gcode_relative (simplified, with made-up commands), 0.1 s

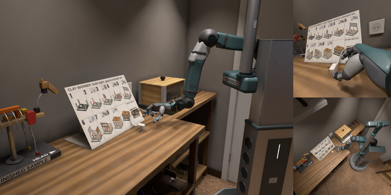R 23 648 52, -51 68 -53, 68 70 23, 36, tips 15 12 124, 15 82 125, 6 43 74. Base. Camera -1062 800 471, 96 -12 -27, -12 -99 0

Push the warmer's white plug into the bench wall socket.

G91 G1 X-2.2 Y9.9 Z-4.1 A0.0 B0.0 C0.0 S35.9
